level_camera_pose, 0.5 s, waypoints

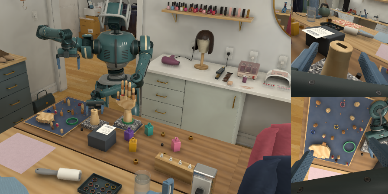R -462 640 1674, 0 100 0, 100 0 5, 110. L -284 861 1501, 11 3 -99, -99 1 -11, 80. Base. Camera 960, 1 45 89, 100 -3 0
R385660668500600500600500505110 L429715625511503401401501489080 B500500500

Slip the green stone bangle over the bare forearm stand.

L429707639
